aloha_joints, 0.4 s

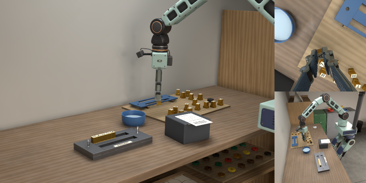R joints -5 45 11 84 -10 52 -28, 593 122 892, 1 0 -100, 74 -68 1, 14. Torso joints 354. Base. Camera -522 1166 1298, 74 -62 -25, -64 -77 2
[-0.085, 0.786, 0.196, 1.458, -0.177, 0.906, -0.497, 0.10, 0.354, 0.000, 0.000, 0.000]

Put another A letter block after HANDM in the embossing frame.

[-0.364, 0.725, 0.030, 1.483, -0.030, 0.932, 0.297, 0.05, 0.354, 0.000, 0.000, 0.000]
